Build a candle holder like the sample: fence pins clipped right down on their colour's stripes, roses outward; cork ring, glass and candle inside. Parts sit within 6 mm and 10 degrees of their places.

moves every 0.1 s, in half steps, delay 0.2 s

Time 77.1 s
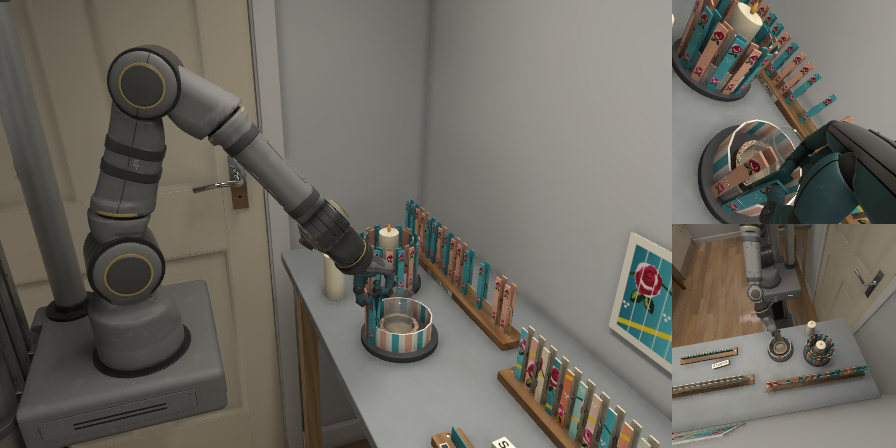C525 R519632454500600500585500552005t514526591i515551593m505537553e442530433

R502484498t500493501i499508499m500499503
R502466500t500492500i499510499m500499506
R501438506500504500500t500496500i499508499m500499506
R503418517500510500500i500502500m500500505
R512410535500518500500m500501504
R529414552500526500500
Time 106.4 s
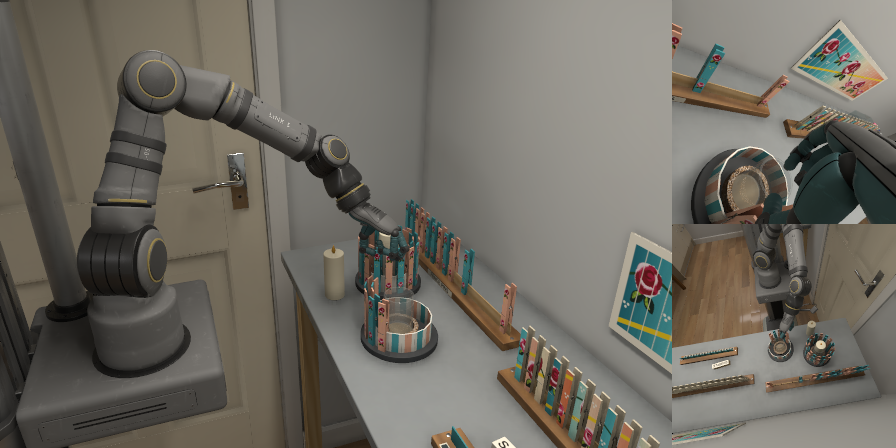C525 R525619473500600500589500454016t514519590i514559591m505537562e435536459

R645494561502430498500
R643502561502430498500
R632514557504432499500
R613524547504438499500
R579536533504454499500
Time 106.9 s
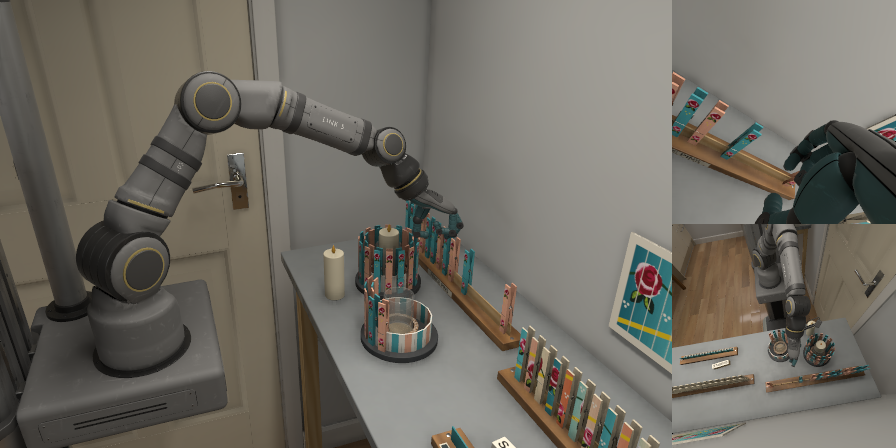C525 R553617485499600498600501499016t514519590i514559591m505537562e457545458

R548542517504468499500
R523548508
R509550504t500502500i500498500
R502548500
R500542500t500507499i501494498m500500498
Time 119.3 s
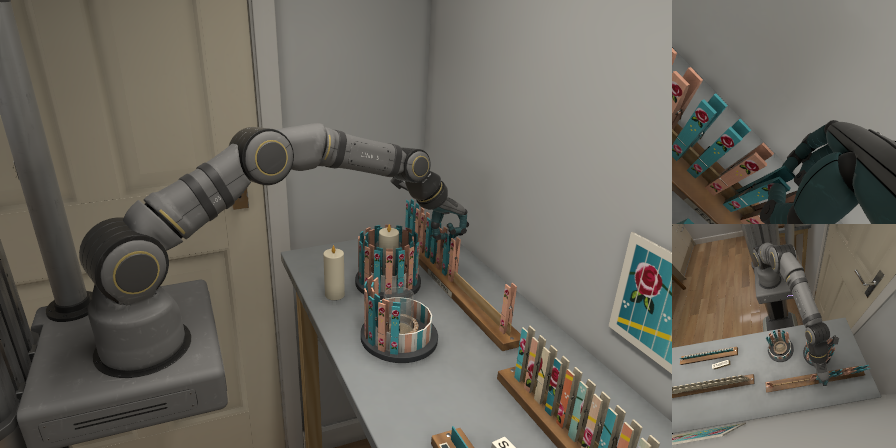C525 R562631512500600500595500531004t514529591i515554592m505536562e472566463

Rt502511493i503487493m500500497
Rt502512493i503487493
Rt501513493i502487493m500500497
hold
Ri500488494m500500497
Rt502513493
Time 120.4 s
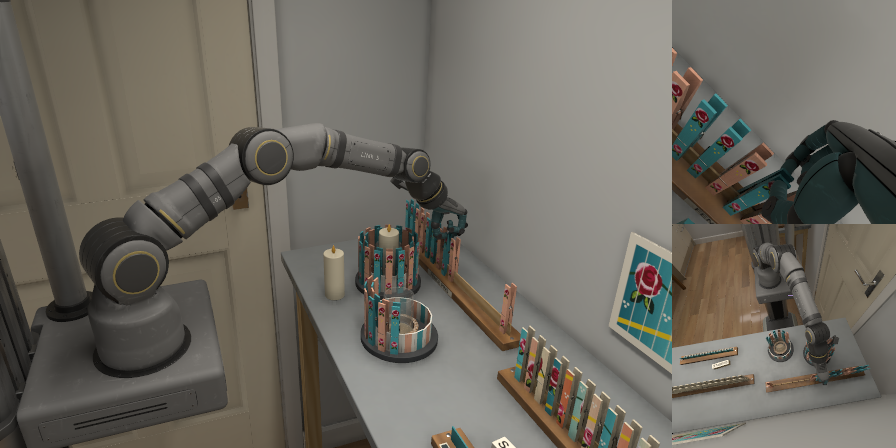C525 R562631512500600500595500531000t515531590i515550591m505537555e472566463

R500438498
R500398498500502500500
R495364495500506500500
R487344494500514500500
R472340487500528500500
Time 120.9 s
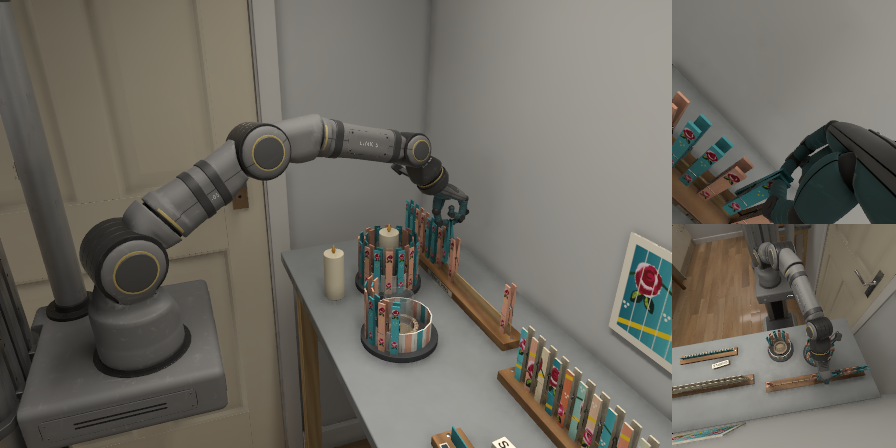C525 R562621513500600500595500531000t515531590i515550591m505538553e471563462

R453346477500544500500
R435370458500560502500
R421402431500574502500
R412442405500584502500
R409474386498588500500
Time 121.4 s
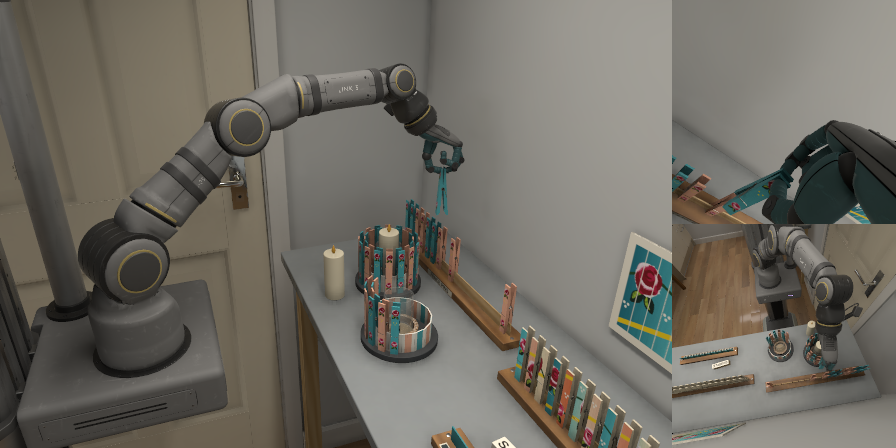C525 R554591508500600500600500505000t515531590i515550591m505538553e464554462

R406506381498588500500
R407532387498590500500
R412566403500588502500
R425600423500584502500
R442626441498570502500e484512530
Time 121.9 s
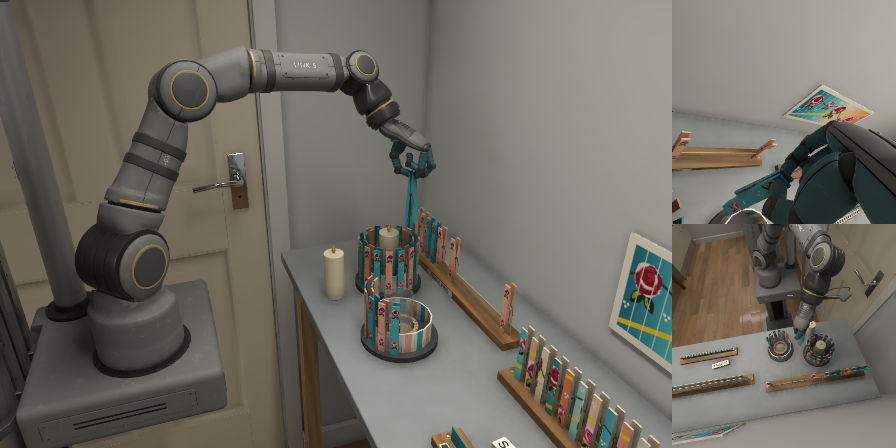C525 R535588487501600501585500447000t515531590i515550591m505538553e446539458

R458642452498554502500
R472630462498536502500
R483604470500522502500
R492566478
R496534487500504500500
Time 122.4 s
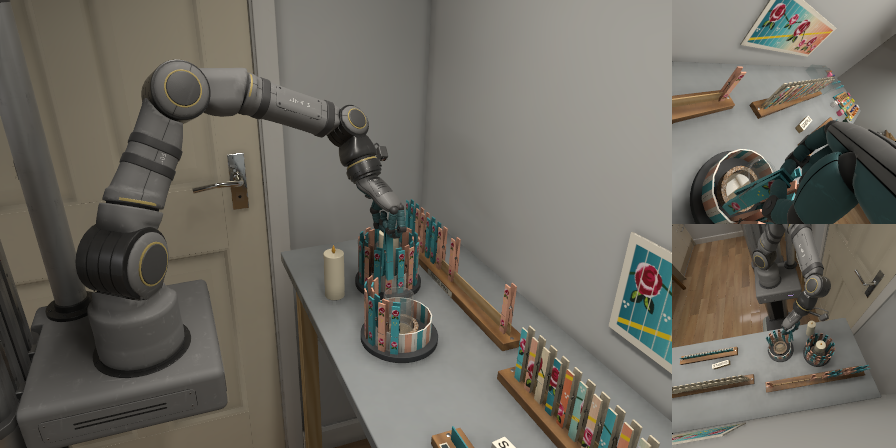C525 R525613476500600500555500417000t515531590i515550591m505538553e442540462

hold
hold
hold
R496504501
R489510502500500498500
R488524500
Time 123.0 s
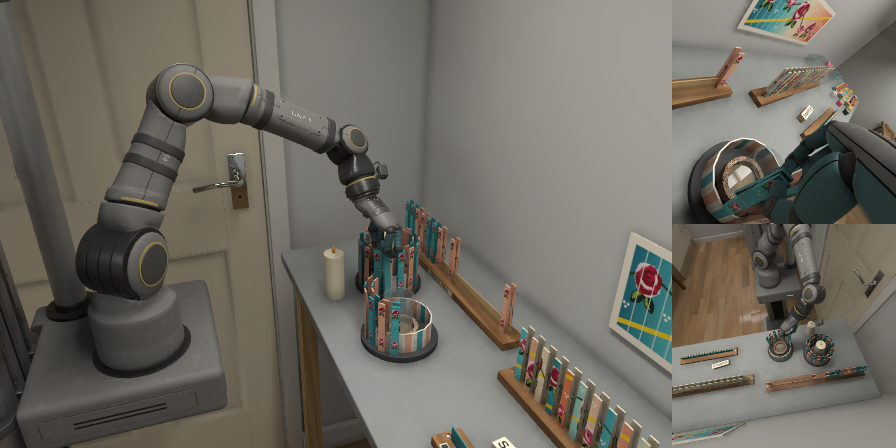C525 R524619474500600500553500415000t515531590i515550591m505538553e442542464

R491534496
R497544495
R499548496502500500500
R501546496
R501540496
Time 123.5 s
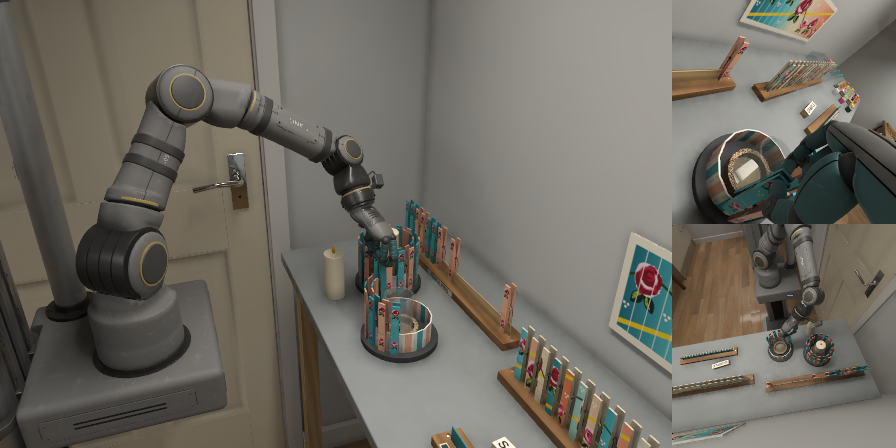C525 R522625474501600500553499415000t515531590i515550591m505538553e442542465

R501530496
R500520498
hold
hold
hold
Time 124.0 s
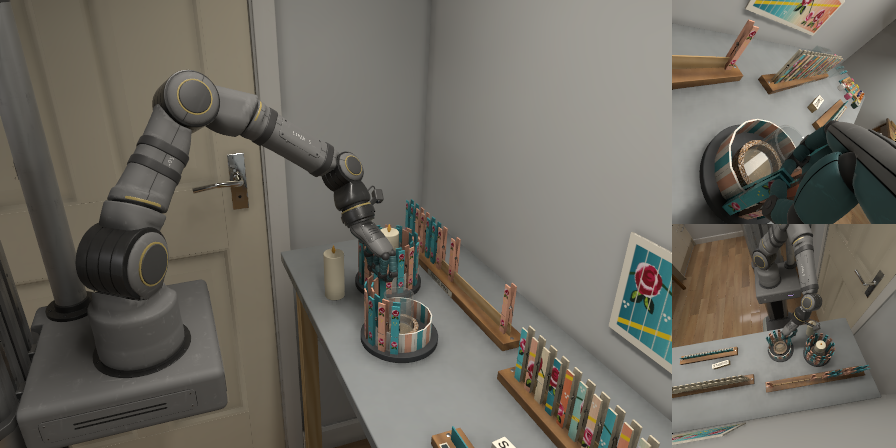C525 R522632474501600501553500415000t515531590i515550591m505538553e443545468

Rt500507497i501493497
Rt500501500i500499500
Rt500499500i500501500
Rt500499499i500500499
Rt500499499i500501499
R500498498t500498499i500501499
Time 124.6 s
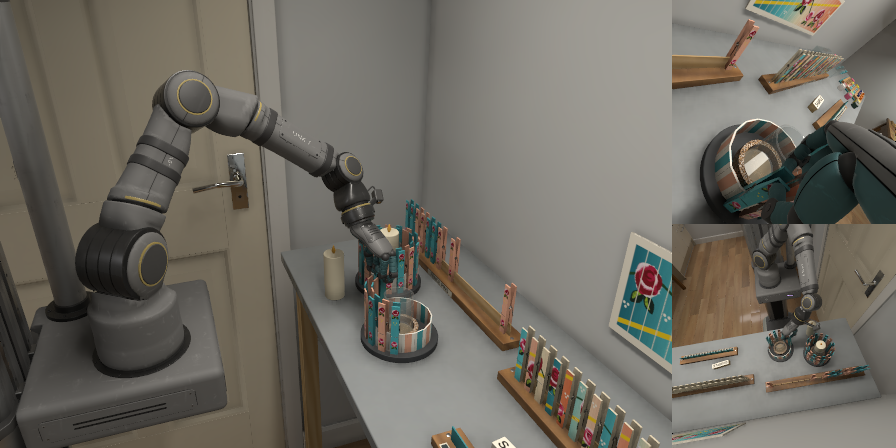C525 R522632474501600501553500415003t514529591i515553592m505538553e443545468

R500484498t500492500i499507499m500499503
R502466498t500490501i499508500m500499506
R505452495500492500500t500493501i500506500m500499506
R512448490500480500500t500498500i500501500m500500505
R527452476500458502500m500500504
R545458464500434500500
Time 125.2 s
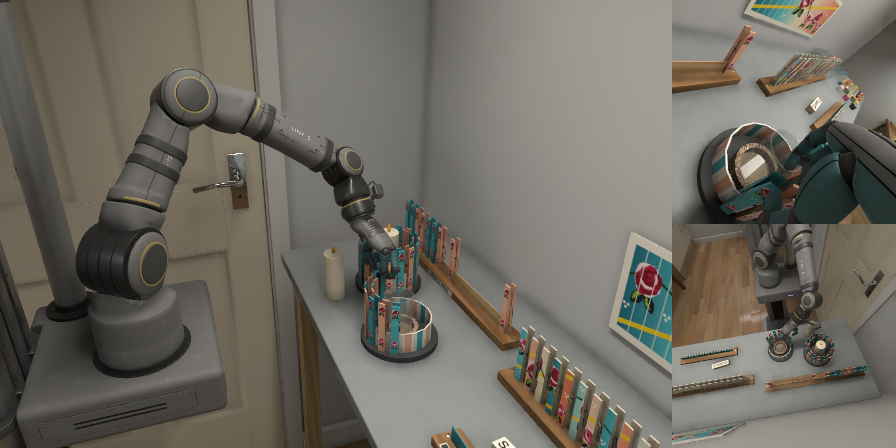C525 R522628474501600501553500415016t514519591i514561591m505536558e443543466

R563466446500414500500
R574472438500400500500
R577478435500398500500
R577484435498400500500
R574486438498406498500
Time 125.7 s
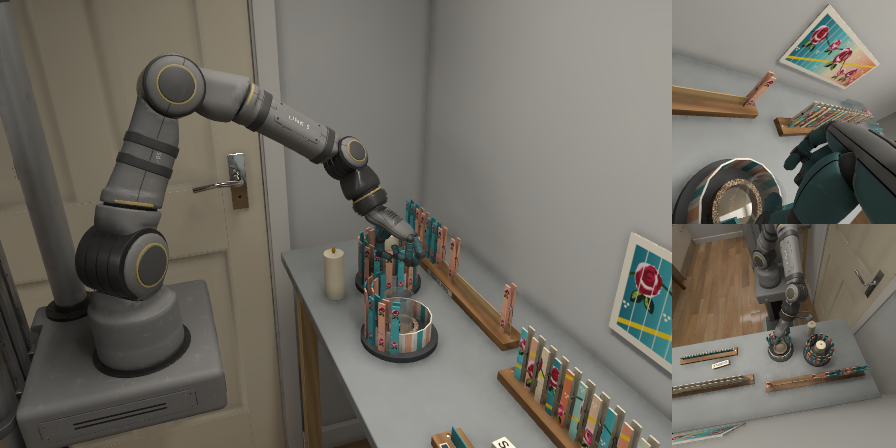C525 R531620467500600501585501447016t514520591i514560591m505536562e442536454

R572486440498412498500
R567486443500422498500
R555488453502436498500
R543490465502454498500
R524494482502472498500
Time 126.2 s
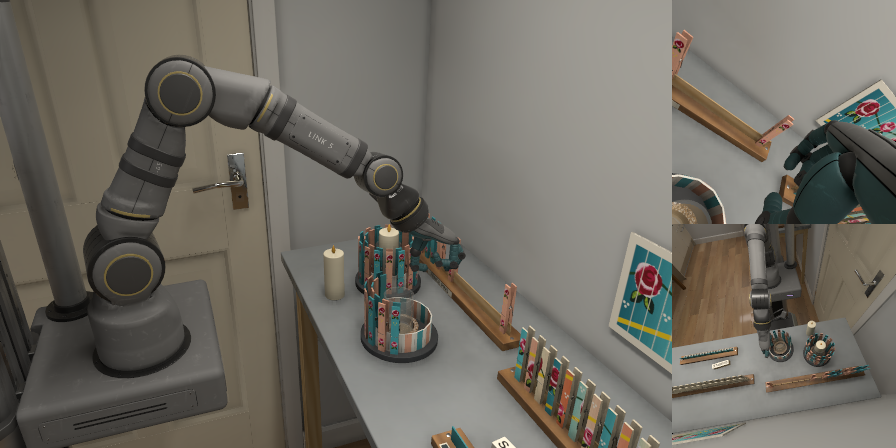C525 R546617454499600499599501510016t514520591i514560591m505536562e452534437

hold
R502500498
hold
hold
hold
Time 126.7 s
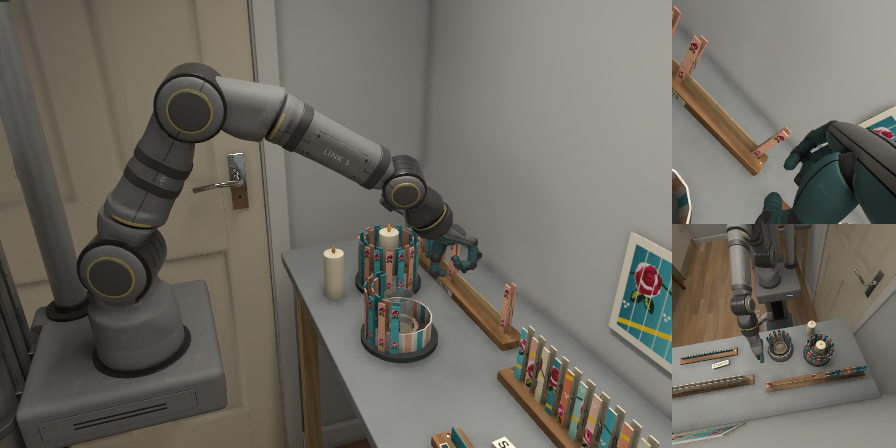C525 R551616450500600500595500531016t514520591i514560591m505536562e457536429

hold
hold
R500502500
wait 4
B506500500
B519500500
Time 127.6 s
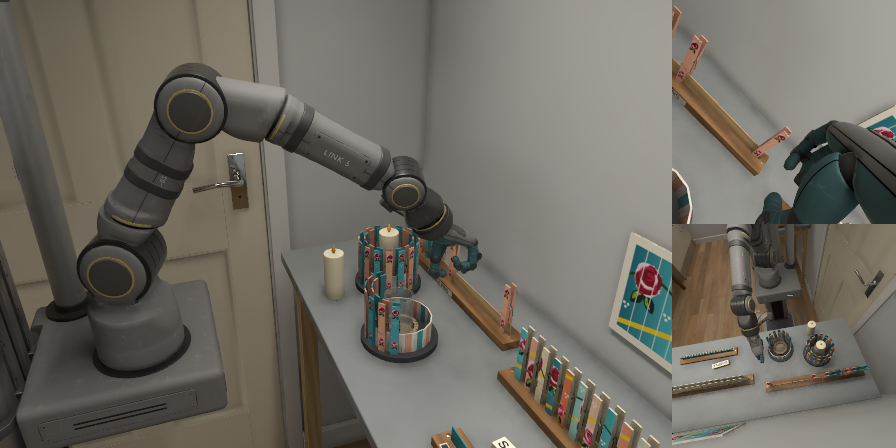C525 R551617450500600500595500531016t514520591i514560591m505536562e457536429

B536500500
B549500500
R508502501 B555500500
B552500500
B542500500
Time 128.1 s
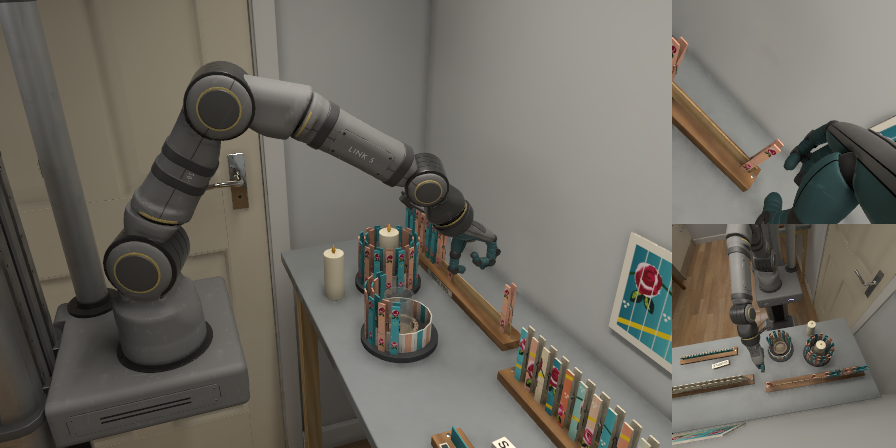C525 R563617454500600500595500531016t514520591i514560591m505536562e469536432

B525500500
hold
hold
hold
hold
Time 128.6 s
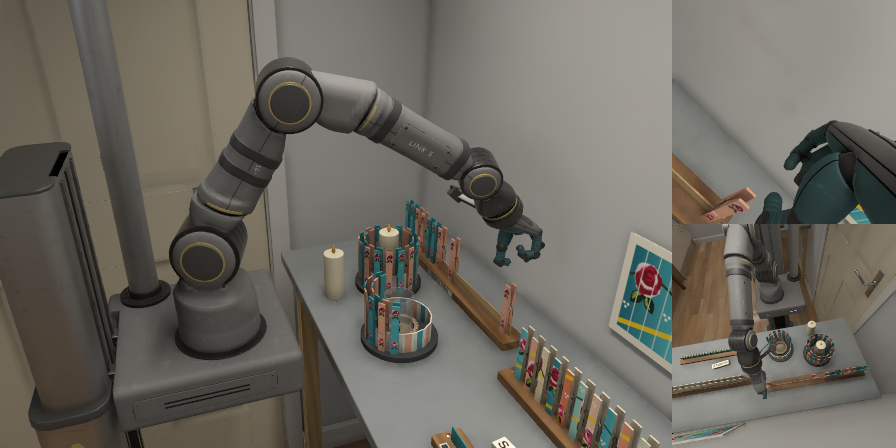C525 R581617460499600500595501531015t514520591i514560591m505536562e486536438

hold
hold
hold
R500518500
R500538500
